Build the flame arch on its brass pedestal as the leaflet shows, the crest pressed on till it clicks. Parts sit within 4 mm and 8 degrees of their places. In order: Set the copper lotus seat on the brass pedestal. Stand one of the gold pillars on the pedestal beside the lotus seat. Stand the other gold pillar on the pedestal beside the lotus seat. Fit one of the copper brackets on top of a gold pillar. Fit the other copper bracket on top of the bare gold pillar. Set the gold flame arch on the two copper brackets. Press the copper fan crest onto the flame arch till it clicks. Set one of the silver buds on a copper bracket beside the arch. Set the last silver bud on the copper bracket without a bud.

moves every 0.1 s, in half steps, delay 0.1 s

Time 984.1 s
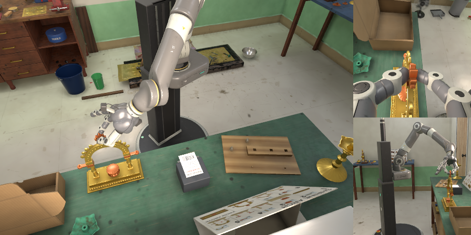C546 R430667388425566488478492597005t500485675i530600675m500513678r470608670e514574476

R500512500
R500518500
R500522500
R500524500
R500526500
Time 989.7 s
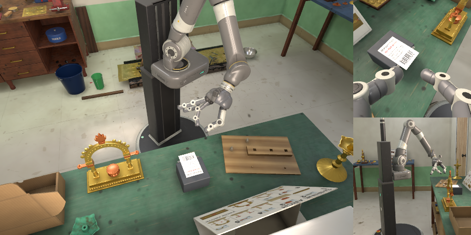C546 R531688421448565445424494564027t500474676i530624657m500524678r470622659e529565509

R601538535500480500500
R601538535502478499500
R599536536500478497500
R601536535500480497500
R598536535502480499500
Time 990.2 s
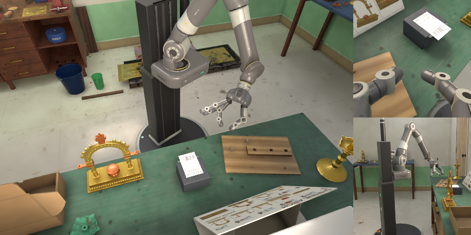C546 R559698431461565435412495548027t500474676i530624657m500524678r470622659e544570511

R594536533499480498500
R584534530499482498500
R575532527502486499500
R563530521502488499500
R548530514500488497500
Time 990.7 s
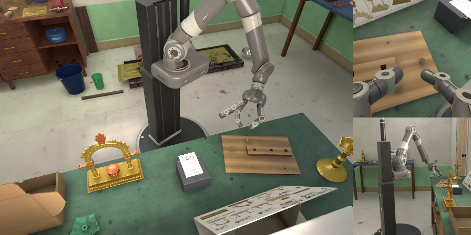C546 R584708439471565430406495534027t500474676i530624657m500524678r470622659e557578514

R533530508500492497500
R516528501500496500500
R503522498
R499510498
hold
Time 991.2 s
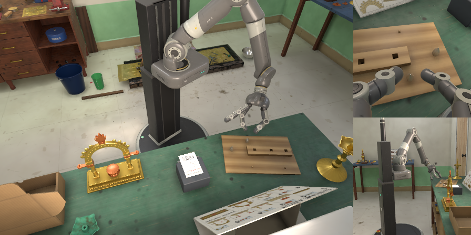C546 R590715440475565429405495530027t500474676i530624657m500524678r470622659e565584514

hold
R498516494499498498500
R497532490
R496540488500498500500
R494540489502498499500
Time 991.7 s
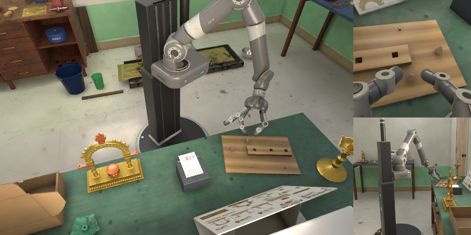C546 R590720438476565428404496528027t500474676i530624657m500524678r470622659e567587513

R493534490
R497528492
R499522496
R499516496
R499508498
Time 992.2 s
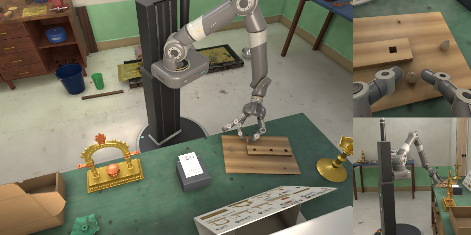C546 R589728436477566428404496528027t500474676i530624657m500524678r470622659e572593512

R500502500
R500500500
hold
Rt500504500m500496500r500503497
Rt500505500m500495500
Rt500505500m500495500
Rt500505500m500495500
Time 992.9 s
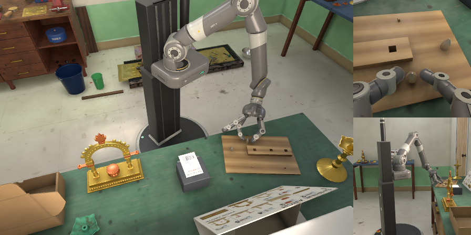C546 R589729436477566428404496528022t500476676i530624657m500522678r470621660e573594511

Rt500505500m500495500
Rt500505500m500495500
Rt500505500m500495500
Rt500501499m500498499
Rt500504498i500499501m500493497r500502498
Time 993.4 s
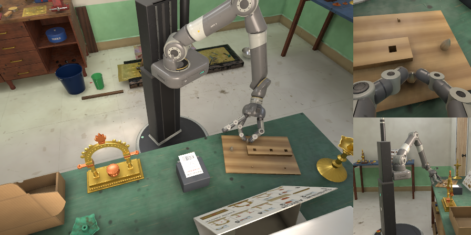C546 R589729436477566428404496528011t500482676i530624657m500516679r470621660e573594511

Rt500507497i500495504m500488495r500498501
Rt500509496i500491508m500486494r500494505
Rr500493505
Rt500510496i500492506m500486494r500495504
Ri500492506r500496503
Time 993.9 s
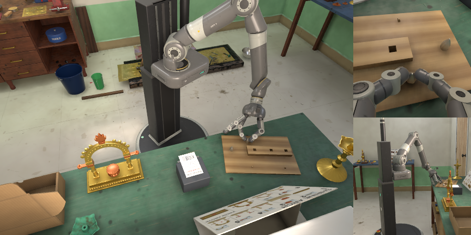C546 R589729436477566428404496528008t500483675i530616664m500514678r470612668e573594511

Ri500492505m500485494r500499501
Ri500493505
Rr500499500
Ri500496502r500499500
R500496500i500501499r500498501
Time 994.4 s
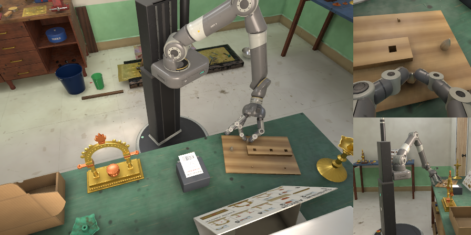C546 R589729436477566428404496528008t500483675i530607671m500514678r470608670e573594511

R500492500i500502499r500494503
R500488500i500498501
R498484501i500497502r500494503
R498480501i500498501r500494503
R499478498i500499501
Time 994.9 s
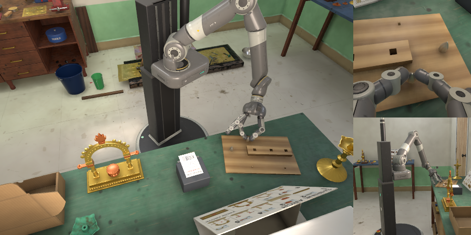C546 R588726436477566428404496528008t500483675i530604673m500514678r470601674e571592511

R496468498
R488460497500502500500i500500499r500497501
R466458491500506500500i500503498r500497501
R441462481498512501500
R418466473498514501500
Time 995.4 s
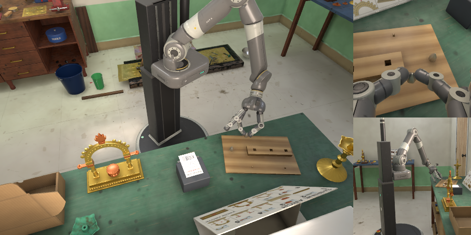C546 R583716435475566429405497531008t500483675i530602674m500514678r470595676e564584512

R404470471500516500500
R397472469501520502500
R393474467501520502500
R393474467500520500500
R392472468500520500500
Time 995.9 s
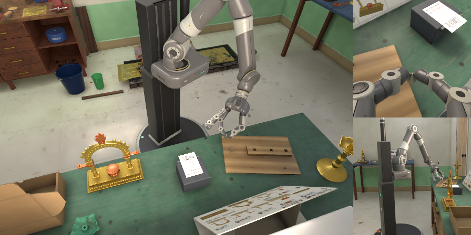C546 R555708426463566434411496546008t500483675i530605672m500514678r470595676e553576508

R393472467500520500500
R393474467498520501500
R393474467500520503500
R395474469501520502500
R393474467500520500500
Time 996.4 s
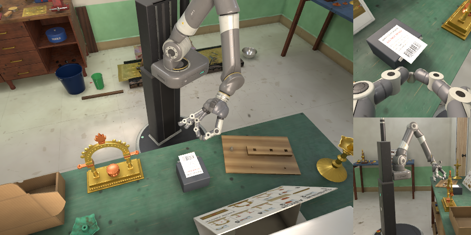C546 R525701418451566443422496562008t500483675i530605672m500514678r470595676e540570504

R393472467500520500500
R393472467500520500500
R393472467498518501500
R393474467500518503500
R395474469501520502500
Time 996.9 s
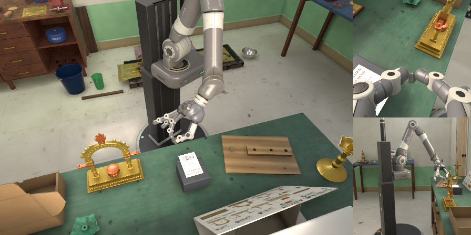C546 R494693409441566453434496575008t500483675i530605672m500514678r470595676e529567499

R397474469500518500500
R403476470498516501500
R414482471498516501500
R427492475500514500500
R439504478500510500500
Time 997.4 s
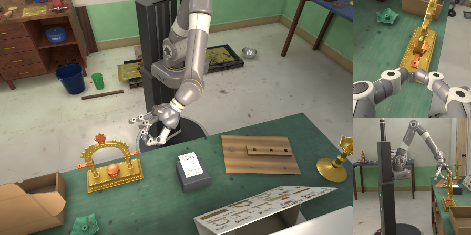C546 R467688401434566463448495585008t500483675i530605672m500514678r470595676e523568492

R451514481498506501500
R470522487
R486524491
R496514495500500500500
hold
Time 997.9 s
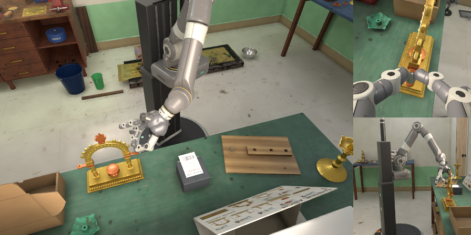C546 R457692397433566466452495587008t500483675i530605672m500514678r470595676e524572483

hold
hold
R500500500
R500504500499500498500
R500508500
R500508500
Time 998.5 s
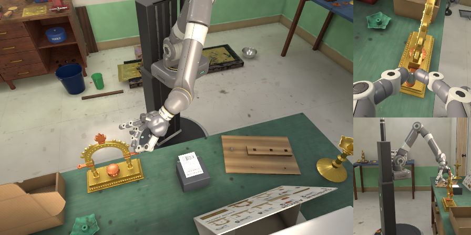C546 R458693397433566466452496587008t500483675i530605672m500514678r470595676e524573482

R500510500
R501510502502500499500
R500510500
R500508500
R500508500
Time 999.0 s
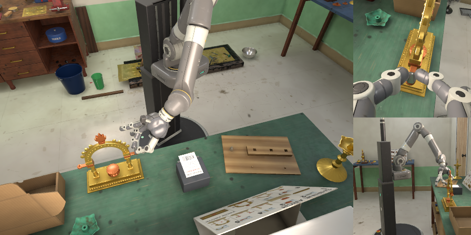C546 R458696397433567466452496587008t500483675i530605672m500514678r470595676e525574481

R500506500
hold
hold
Rt500505498i500502499m500492497
Rt500501500i500501500m500499500
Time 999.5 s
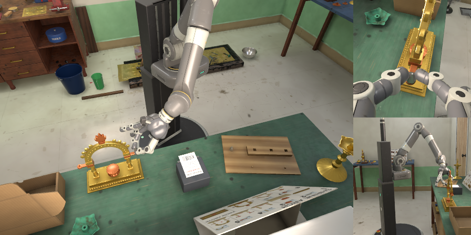C546 R458697397433567466452496587008t500483675i530605672m500514678r470595676e526575480

Rt500498500m500501500
Rt500497500m500503500
Rt500496500m500504500
Rt500494500i500506496m500507500r500509496
Ri500512491r500519490
Ri500509493r500522486
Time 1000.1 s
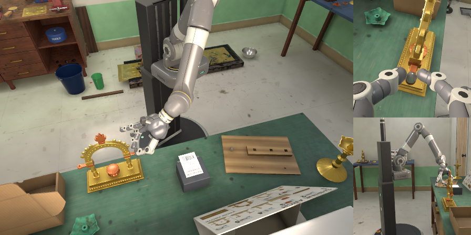C546 R458697397433567466452496587018t500478676i530605672m500519678r470596676e526575480

Ri500513490r500518487
Rr500512491
Ri500510492r500508494
hold
Ri500505496
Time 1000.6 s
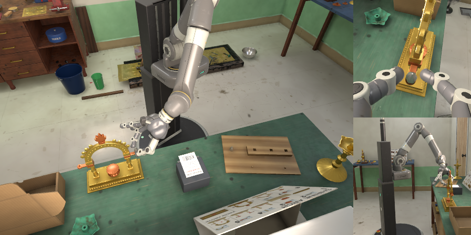C546 R458697397433567466452496587025t500475676i530619662m500523678r470623659e526575480

Rr500500499
Rr500501499
R500496500i500502498r500502498
R500486500r500503497e500486500
R500472500i500501499r500504496e502472499
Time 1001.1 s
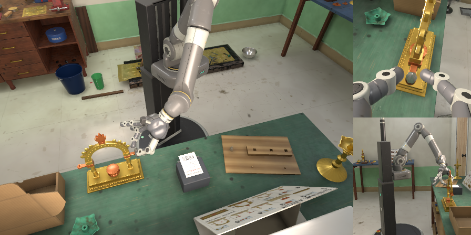C546 R458697397433567466452496587025t500475676i530624658m500523678r470622660e526575480

R500460500e500460500
R501450502e495454506
R500450500e495454506
R500456500e497458502
R500460500e500460500
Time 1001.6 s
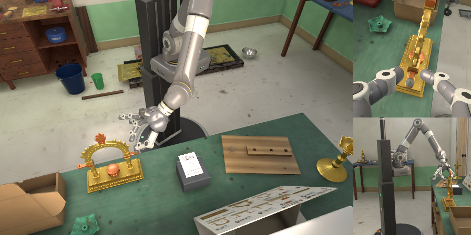C546 R458685397434567466452496587025t500475676i530624657m500523678r470622660e525564481

R500462500e502462499
R500462500e503462498
R500460500e502460499
R500460500e500460500
R500462500e500462500
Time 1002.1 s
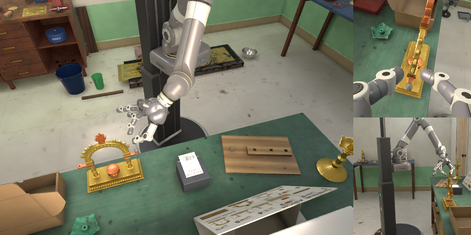C546 R458674397433567466452496587025t500475676i530624657m500523678r470622660e525553481

R500468500e504466495
R500478500e507474490
Re505488494
hold
hold
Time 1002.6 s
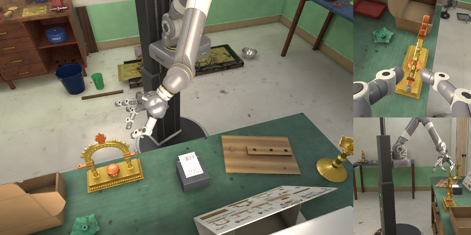C546 R458667397434567466452496587025t500475676i530624657m500523678r470622660e526545480

hold
hold
R519506506500496497500t500498500m500501500
R540514510504492495500
R556520516505490494500m500501500
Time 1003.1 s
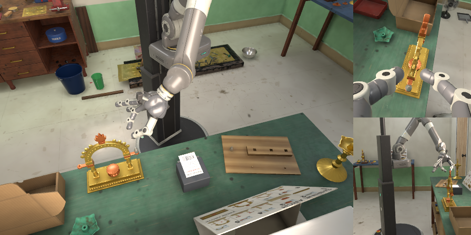C546 R459668398435567466450496587025t500475676i530624657m500523678r470622660e526545480

R571526519506488491500
R585532521509484488500
R596536526512482486500
R602538527512480486500
R605540527512480486500
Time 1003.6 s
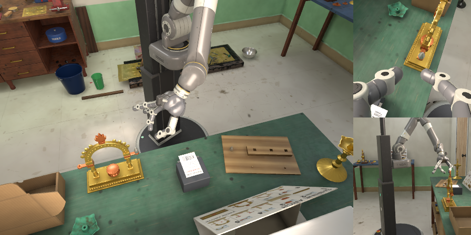C546 R481676403446575463439495579028t500473676i530624657m500524678r470622660e528543485

R606540529512480486500
R605540527513480488500
R605540527515480486500
R605540524515480486500
R605540524516480488500
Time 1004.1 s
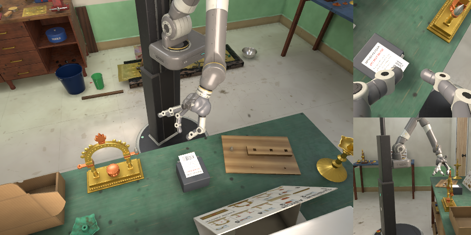C546 R511687410463585463424495565028t500473676i530624657m500524678r470622660e531543486

R605540527516480488500
R605540524514480489500
R605540524516480491500
R602540524518480491500
R597538523516482491500
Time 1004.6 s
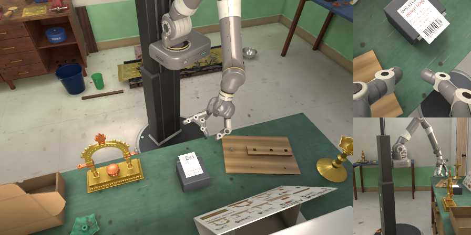C546 R541699417477593470413494549028t500473676i530624657m500524678r470622660e535548480

R585534521514484492500
R573532518512486493500
R558534512511488494500
R544534509508490497500
R526532505505494496500
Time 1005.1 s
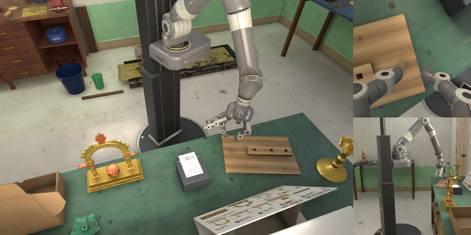C546 R564709423486597480406493535028t500473676i530624657m500524678r470622660e538556471

R511526502
R502516499
hold
hold
hold
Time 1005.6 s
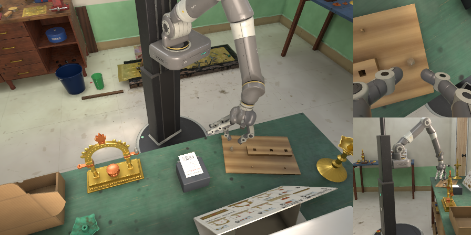C546 R568715423488598482405494532028t500473676i530624657m500524678r470622660e541561468

R498516497
R495534496500498500500
R496540495
R496538495500498500500
R498534497
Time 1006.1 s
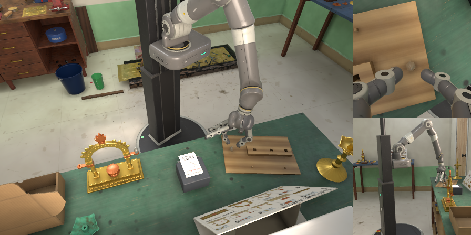C546 R567721422488598482405494531028t500473676i530624657m500524678r470622660e543565465

R496530498e523522498
R499524498e520516500
R500516500
R499508498
hold
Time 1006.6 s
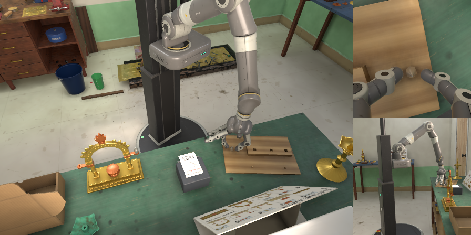C546 R566728422488598482405494531028t500473676i530624657m500524678r470622660e547570464

hold
hold
Rt500505500m500495500r500503497
R501500502
Rm500495500
Rt500505500m500495500
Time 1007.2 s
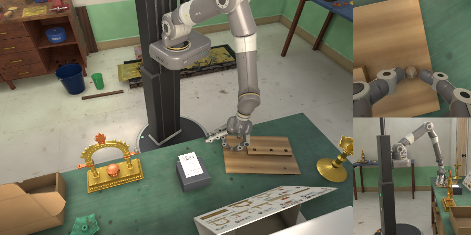C546 R566728422488598482405494530020t500477676i530624657m500520678r470621660e548570464

Rt500504500m500495500
Rt500504500m500495500
Rt500504500m500495500
Rt500501500m500499499
Rt500503499i500498502m500493497r500503498
Rt500507497i500493506m500487494r500499501
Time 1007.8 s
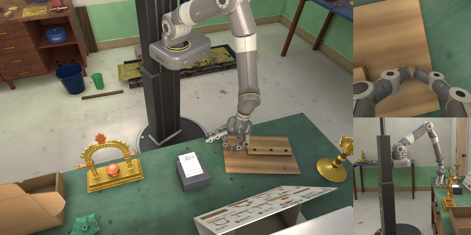C546 R566728422488598482405494530011t500481676i530624657m500516678r470621660e548570464

Rt500510496m500484493r500494505
Ri500492506r500492506
Rt500510496i500492506m500485494r500491507
Ri500492506r500493505
Ri500492505r500492505
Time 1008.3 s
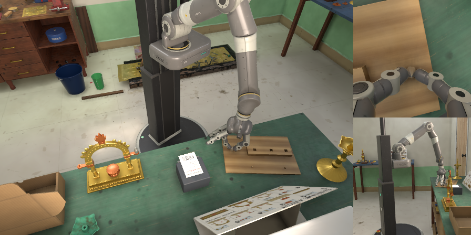C546 R566728422488598482405494530008t500482676i530614666m500513677r470613667e548570464

Ri500492505
Ri500492505r500494504
Ri500492505r500494504
hold
R500498500r500499501
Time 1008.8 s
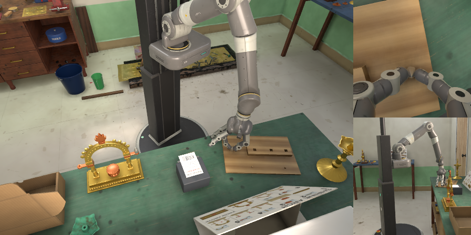C546 R566728422488598482405494530008t500482675i530602674m500513677r470603673e548570464

R500494500
R498490501r500503498
R498486501r500504497
R500482500
R502478499
